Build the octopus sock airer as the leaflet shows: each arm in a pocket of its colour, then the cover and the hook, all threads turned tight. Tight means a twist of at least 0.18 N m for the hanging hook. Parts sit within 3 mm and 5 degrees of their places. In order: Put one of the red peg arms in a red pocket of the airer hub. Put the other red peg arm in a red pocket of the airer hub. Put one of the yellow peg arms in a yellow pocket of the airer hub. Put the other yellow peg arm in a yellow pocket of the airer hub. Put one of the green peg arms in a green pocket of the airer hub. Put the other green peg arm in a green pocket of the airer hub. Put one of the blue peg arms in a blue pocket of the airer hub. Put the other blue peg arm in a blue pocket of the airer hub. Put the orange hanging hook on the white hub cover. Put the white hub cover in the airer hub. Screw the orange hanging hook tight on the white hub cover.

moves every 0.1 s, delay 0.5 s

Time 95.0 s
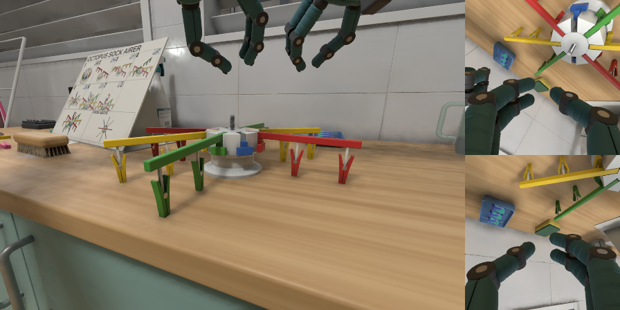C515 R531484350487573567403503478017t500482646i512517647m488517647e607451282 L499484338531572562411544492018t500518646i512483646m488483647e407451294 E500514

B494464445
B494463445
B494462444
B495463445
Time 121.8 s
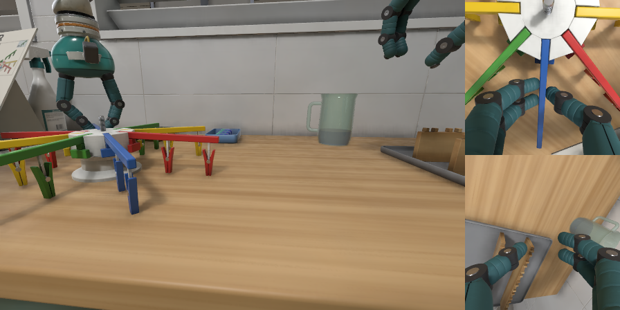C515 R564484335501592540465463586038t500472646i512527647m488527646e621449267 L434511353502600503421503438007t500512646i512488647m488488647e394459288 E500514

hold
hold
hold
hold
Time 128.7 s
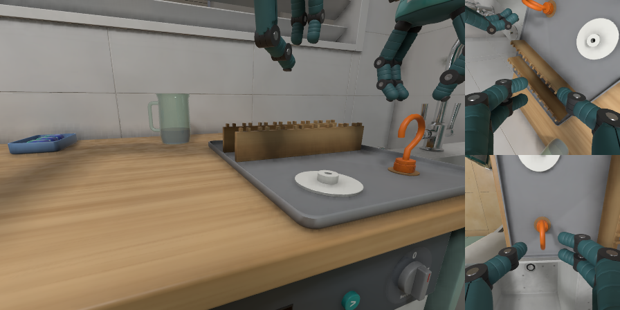C515 R564498331500600500466500594038t500472646i512527647m488527646e614455277 L518483327541573556449569448036t500527646i512474647m488474646e420447297 E500514

R500529500
R500524500
R500513500
hold
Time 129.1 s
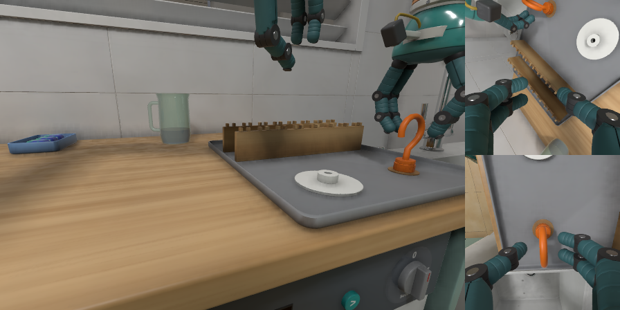C515 R566512331500600500466500594038t500472646i512527647m488527646e616459276 L518483327541573556449568448036t500527646i512474647m488474646e420447297 E500514

R500501500
R500500500
Rt500505499i500495499m500496500
Rt500506499i500494499m500495500
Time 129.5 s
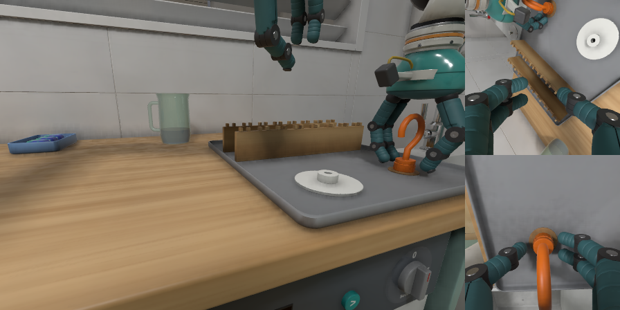C515 R566523331500600500466500594038t500472646i512527647m488527646e617464276 L518483327541573556449568448036t500527646i512474647m488474646e420447297 E500514

Rt500506500i500494500
Rt500505500i500495500m500495500
Rt500504500i500496500m500495500
Rt500505500i500495500
Rt500505500i500495500m500495500
Rt500499500i500495500m500495500
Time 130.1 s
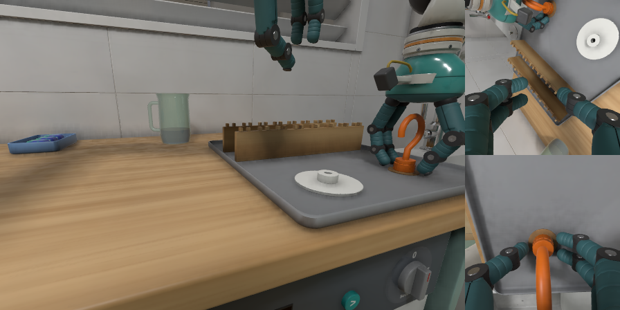C515 R566524331500600500466500594031t500476645i512524646m488525646e617464276 L518483327541573556449568448036t500527646i512474647m488474646e420447297 E500514

Rt500499500i500501500
Rt500504499i500497499m500499500
Rt500512496i500494498m500496498
Rt500517494i500489496m500492497
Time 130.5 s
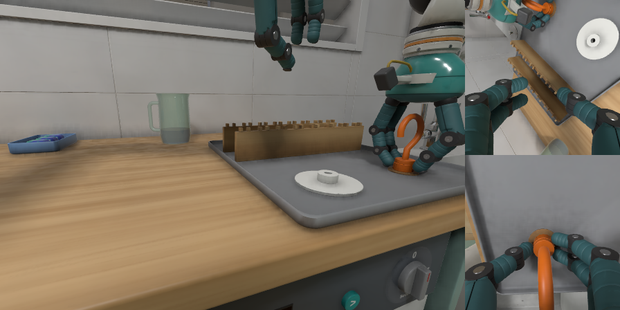C515 R566524331500600500466500594021t500481645i512518646m488519646e617464276 L518483327541573556449568448036t500527646i512474647m488474646e420447297 E500514

Rt500513495i500490497m500492497
hold
hold
hold
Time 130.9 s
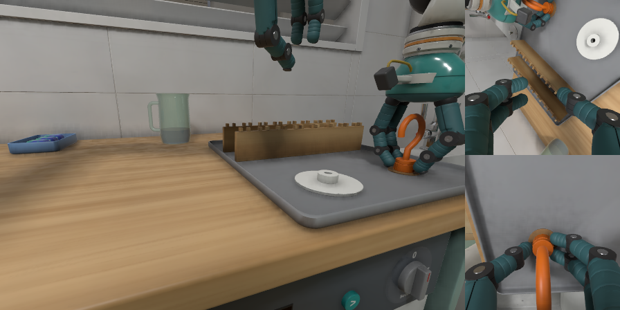C515 R566524331500600500466500594019t500480646i512517647m488516647e617464276 L518483327541573556449568448036t500527646i512474647m488474646e420447297 E500514

hold
hold
hold
hold
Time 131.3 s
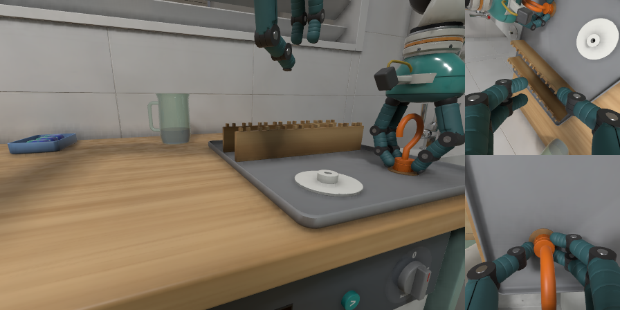C515 R566524331500600500466500594016t500483645i512517647m488516646e617464276 L518483327541573556449568448036t500527646i512474647m488474646e420447297 E500514

R500498500
R500488500
R500475500
R500460500
R500451500500497500500e496478500
R502450503502486499500
R505455505506473498500
R506471507508464496500
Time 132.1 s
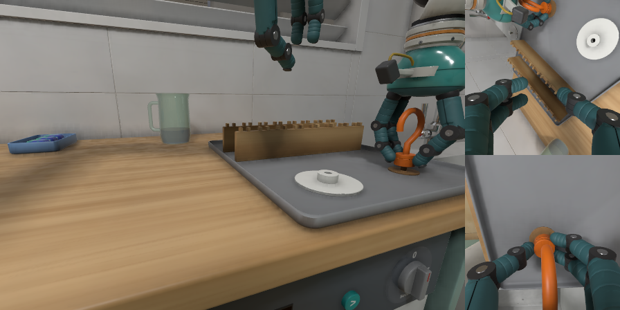C515 R566520331500600500466500594016t500483645i512517647m488516646e617464276 L518483327541573556449568448036t500527646i512474647m488474646e420447297 E500514

R507484508509459494500
R507492508508457493500
R507493509508457491500t500513495i500488495m500491497
R508494508508458489500t500514494i500487495m500490496e506497492
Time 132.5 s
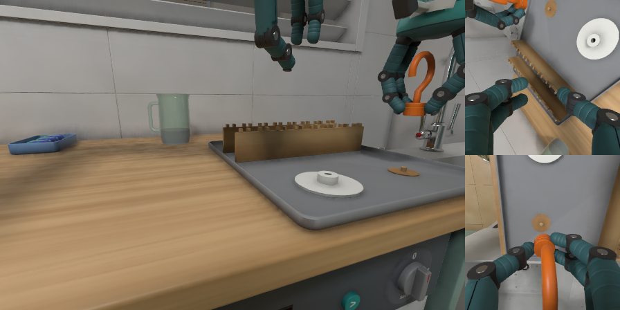C515 R566500332501600503453498588016t500483645i512517647m488516646e616456276 L518483327541573556449569448036t500527646i512474647m488474646e420447297 E500514

R507494508508458488500t500516494i500486495m500489496e507496490
R507494508508459487500i500486495e506497491
R507494509507459485500e506498491 L501500500499500501500
R507495509507459483500 L505504498493500505500
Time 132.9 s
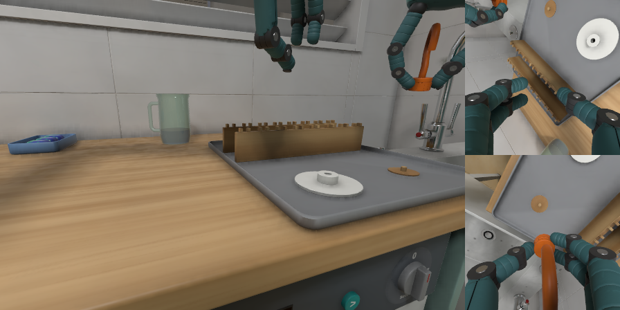C515 R569493336503599517411495545016t500483645i512517647m488516646e617454273 L518483327541573556449568448036t500527646i512474647m488474646e420447297 E500514

R507494508507460482500 L511509494486500510500
R508495508506462481500 L519515491478500517500
R508494508506464481500 L524519489472500521500
R507494508506464480500 L525530487470500522500
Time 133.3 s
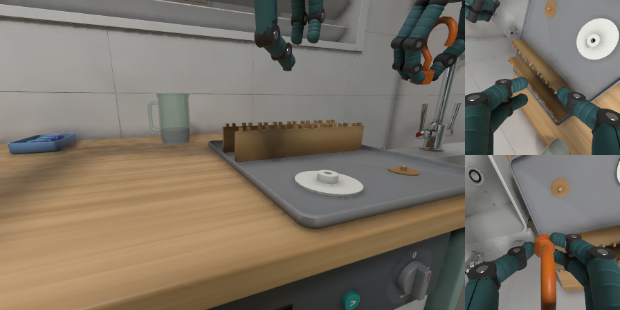C515 R573490340506595531402511485015t500483645i512517647m488515646e620452270 L518483327541573555449568448036t500527646i512474647m488474646e420447297 E500514

R507494508506464477500 L523542487472500521500
R507495508506464475500 L515540492481500515500
R507495508505465474500 L506531497491500506500
R506493508505467473500e503495492 L501518499498499501500
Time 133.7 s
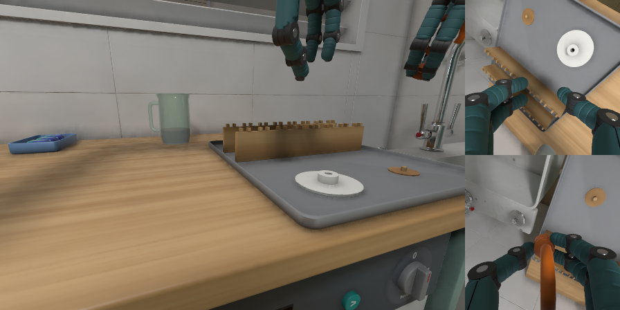C515 R576488344508589544432538437015t500483645i512517647m488515646e622452266 L524488323525590535439543433036t500527646i512474647m488474646e431445299 E500514

R505494508505469474500 L500507500
R505495506504475478500
R504498504502483484500 L500500501500500500500
R503499502501491491500t500512495i500488495m500493497
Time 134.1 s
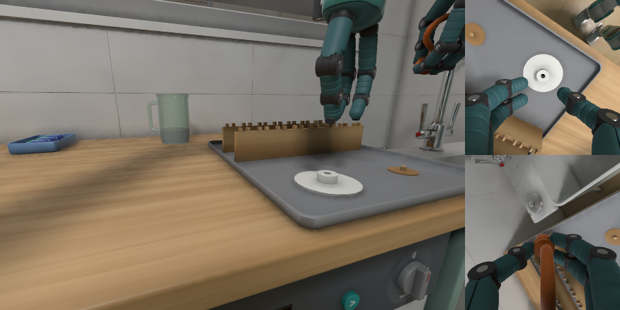C515 R579485347510582557489558419015t500483645i512517647m488515646e624452262 L531504318500600501433500426036t500527646i512474647m488474646e458452299 E500514

R501500501t500511496i500489496m500493498
hold
hold
L498509501
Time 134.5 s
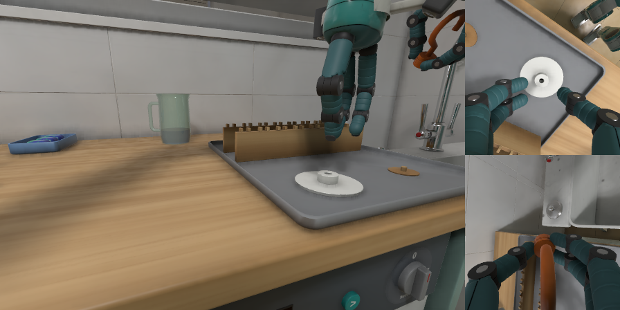C515 R581483351512574567542557429015t500483645i512517647m488515646e626451259 L531507318500600500433500425036t500527646i512474647m488474646e459455299 E500514

L496519503
L496525503
L498526501e497511502
L499525500
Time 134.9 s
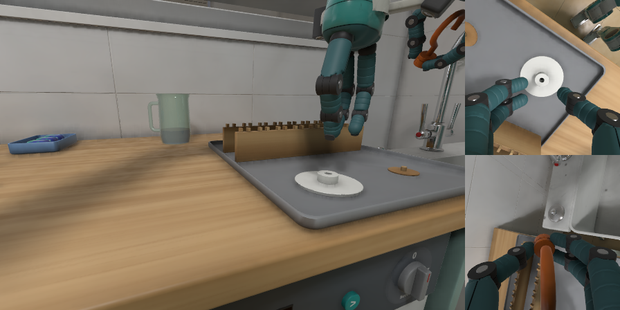C515 R582483351512573568549555432016t500483646i512517647m488516646e627451258 L531507318500600500433500425036t500527646i512474647m488474646e459454299 E500514

L500520500
L500511500
hold
hold
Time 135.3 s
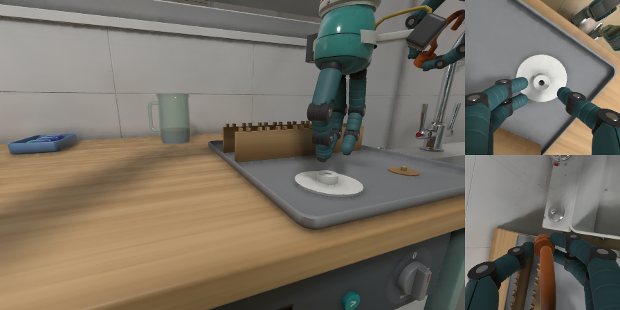C515 R582483351512573568548555432016t500483646i512517647m488516646e627451258 L530515319500600500433500425036t500527646i512474647m488474646e458458300 E500514

Lt500495500i500504500m500504500
Rt500510496i500490496m500493497 Lt500494500i500505500
Ri500490497m500494498 Lt500494500i500505500m500504500
Rt500509497 Lt500494500i500505500m500504500
